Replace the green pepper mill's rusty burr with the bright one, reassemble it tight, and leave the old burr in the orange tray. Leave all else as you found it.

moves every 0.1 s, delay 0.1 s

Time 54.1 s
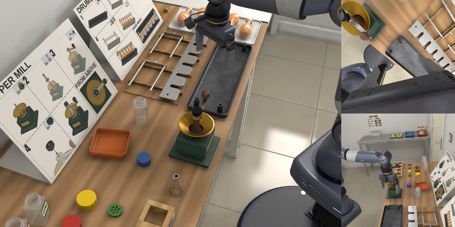C545 R532691502501600500435501576110e605620462

hold
R500499499
R499498496500502501500
R497497491501506502500
R495494486501510503500
R493491481501513504500
R493490476501516505500
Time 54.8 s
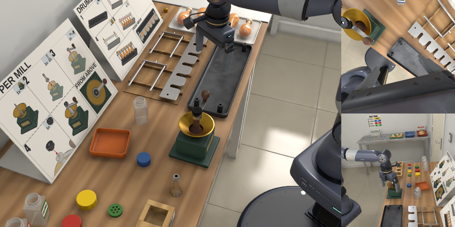C545 R530690498498600501442498582110e606620460

R492489472501519506500
R492487469500521507500
R493486466499523508500
R495486466497523508500
R496486466496523508500
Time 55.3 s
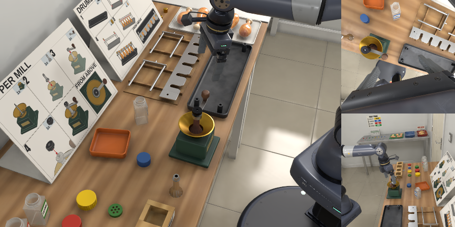C545 R526684483487599505477492597110e614617453

R497487467495522508500
R499487467494521508500
R500489471494519507500
R501491475494516506500
R501492480495513505500
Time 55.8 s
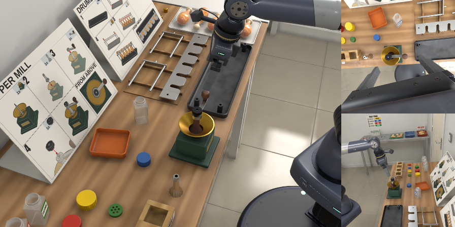C545 R525677465475597504518500598110e623616449

R501494485496510504500
R501496491497506503500
R500498496
hold
R500500500
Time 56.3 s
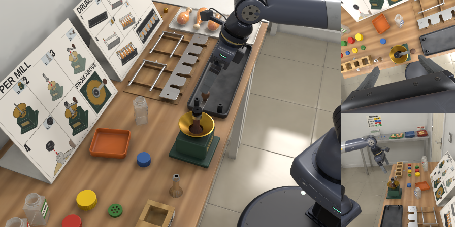C545 R525674458469595503533508594110e628616448

hold
R500500500500500500460
R499501500498506499460
R497504500495516498460
R494508499491528497460
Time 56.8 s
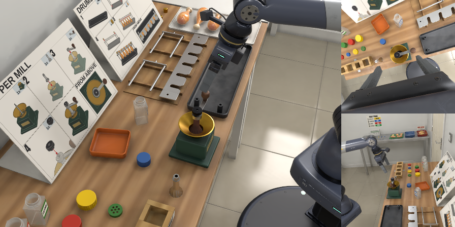C545 R525674458470595503540510591093e627616448

R492511498488539497460
R491513498487546496465
R492514498488548495500
R494514498489547495500
R495514499490548496500
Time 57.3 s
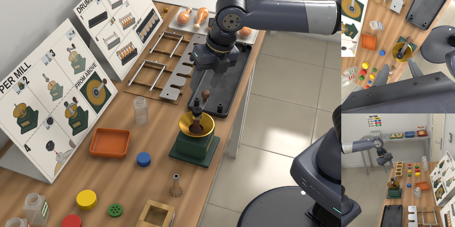C545 R521681456480598502593518532048e618617449

R495514499491548496500
R496515499492549495500
R497515499493549495500
R498515499494549495500
R499516499495549495500
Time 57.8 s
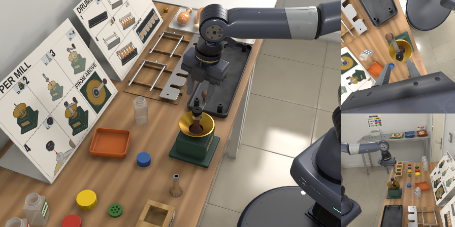C545 R518689456491600501581508443044e608618450

R499517500497550495500
R500515500498543495500
R501511500499532496500
R501506500499520498500
hold
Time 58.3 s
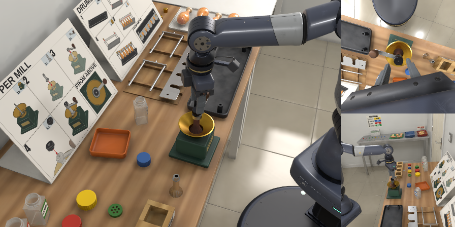C545 R518697456500600500519500402044e601620450

hold
R501500500500500500500
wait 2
R501504500500501500500
R501509500500502500500
R501511500
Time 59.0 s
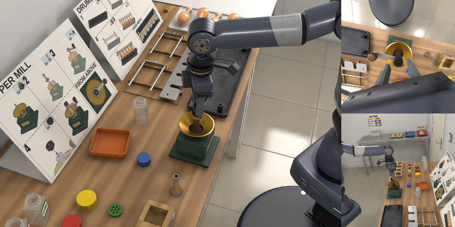C545 R518699456500600500514500401044e601621450

R500510500
R501507500
R500504500500500500460
R500501500501500501460
R500500500500500500460
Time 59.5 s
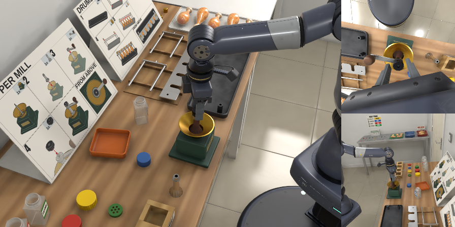C545 R518703456500600500513500401038e599621450

R501499500500500500466
hold
hold
R500500500500495500500
R500500500500475500500
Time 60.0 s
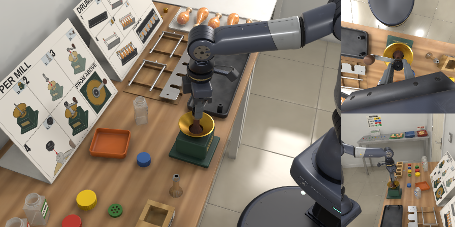C545 R518703455500600500514500401027e600621450

R500500500500454500500
R501500500500446500500
R501500500500444500500
R501500500500444500500
R501500500501446500500
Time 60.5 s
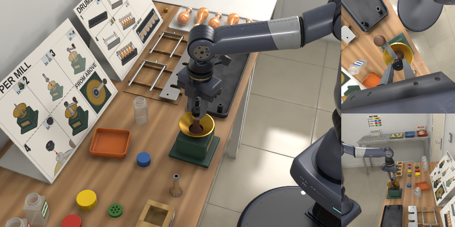C545 R518703456500600500585500448027e600621450

R501500500501445500500
R501500500500444500500
R501499500500445500500
R501499500501445500500
R501499500501444500500
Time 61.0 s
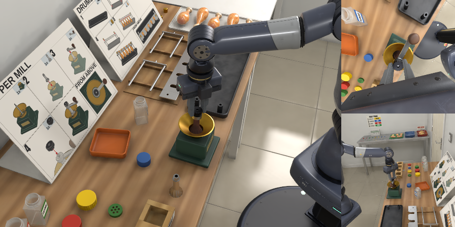C545 R518703456500600500588500547027e600621450

R501499500500444500500
R501499500500445500500
R501499500501444500500
R501499500501445500500
R501499500501445500500
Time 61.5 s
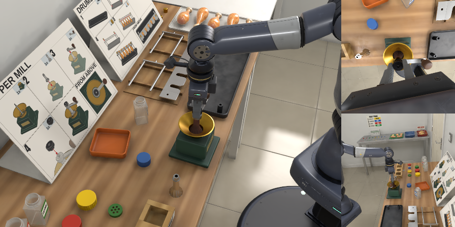C545 R518703455500600500502500600027e600621450

R501499500501445500500
R501499501501445500500
R501499501501445500500
R501499501501445500500
R501499501501445500500
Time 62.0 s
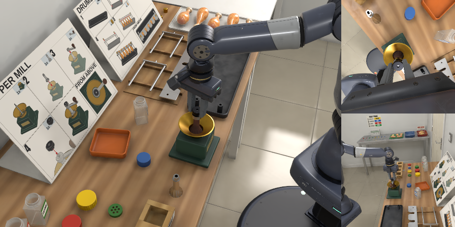C545 R518703455500600499414501551027e600621450

R501499501501446500500
R501499501501445501500
R501499501501445501500
R501499501501444501500
R501499501500445500500
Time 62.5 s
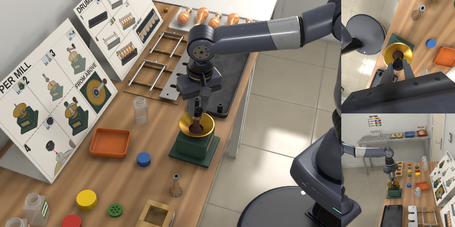C545 R518703455501600500413500451027e599621450

R501499501500445500500
R501499501500451501500
R501499501500471500500
R500499500500490500500
hold
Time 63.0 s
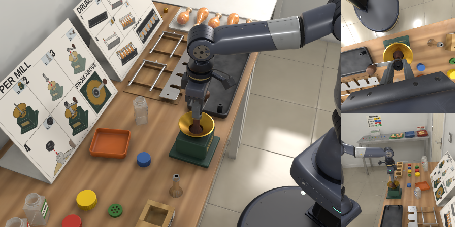C545 R518703455501600500473500404027e600621450

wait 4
R501498500
hold
hold
R501498500500500500512
hold
hold
hold
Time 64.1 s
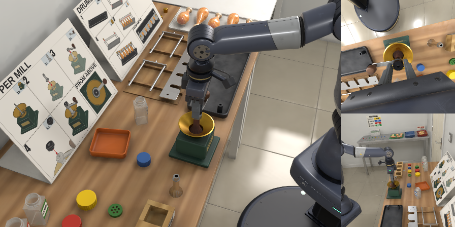C545 R518702455500600500473500404036e600621450

R500500501500506500500
R500500501500527500500
R500500500500548500500
R501500500500558501500
R501500500500559501500
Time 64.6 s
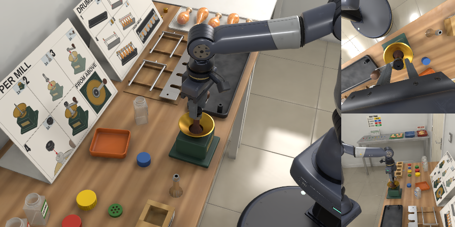C545 R518702456500600500438500422039e600621450

R501499500500559500500
R500500500500558500500
R500500500499558500500
R501500500499558500500
R500499500500559500500
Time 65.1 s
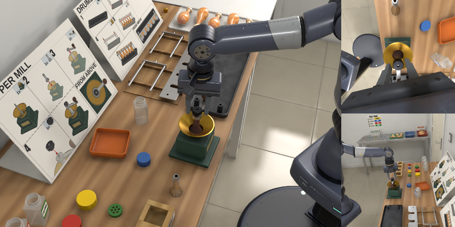C545 R518703455500600500402500522039e600621450

R500499500500559500500
R500500500500559500500
R501500500499559500500
R501500500499559500500
R501499500500559500500
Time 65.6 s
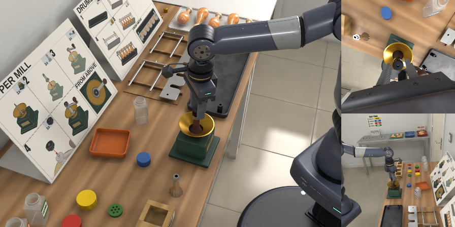C545 R518703455500600500477500597039e600621450

R500499500500559500500
R500500500500559501500
R500500500500559500500
R501499500499560500500
R500500500500559501500
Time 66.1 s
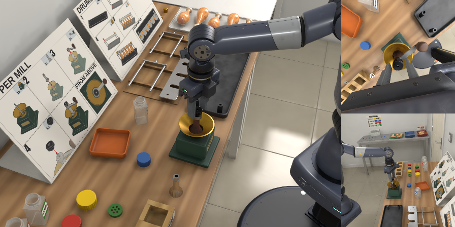C545 R518702455500600500578499563039e600621450

R500500500500559500500
R500500500499559500500
R501499501500553501461
R501499500500531500500
hold
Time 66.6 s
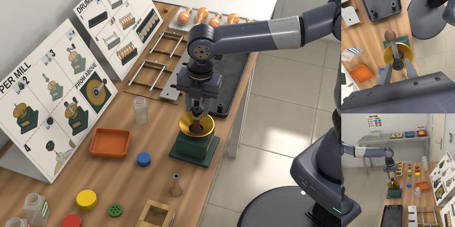C545 R518703456500600500592500460033e600621450

R501500500500501500500
R501500500500494500500
R501500500500473500500
R501500500500451500500
R501500500500442500500
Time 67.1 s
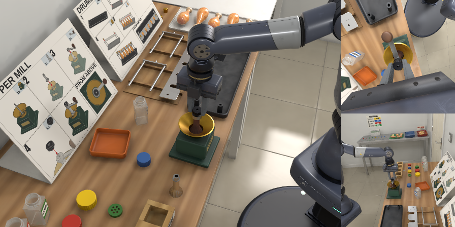C545 R518702456500600500595500468026e600621450

R501500500500441500500
R501500500501442500500
R501500500501440500500
R501500500500441500500
R501500500500440500500
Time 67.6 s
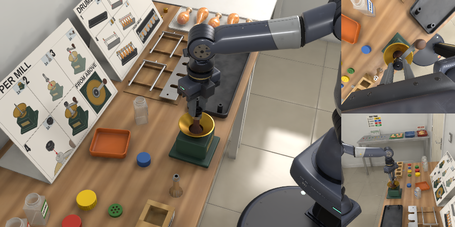C545 R518702456500600500571500570026e600621450

R502500500501440500500
R502500500501441500500
R502500500501441499500
R502500500501441499500
R502500501501441500500
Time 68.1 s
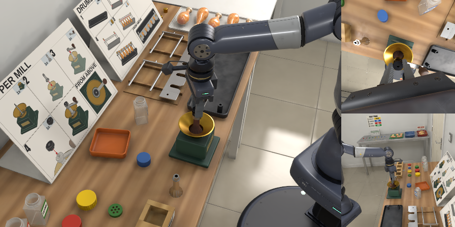C545 R518702455500600500467500594026e600621450

R502500501501441500500
R501500501501440500500
R501500501501441500500
R501500501501441500500
R501500501501442501500
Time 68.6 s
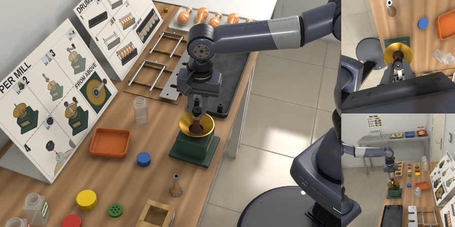C545 R518702455500600499401501511026e600621450

R501500501501441501500
R501500501501440500500
R501500501501442500500
R501500501500448500500
R500500501500468500500
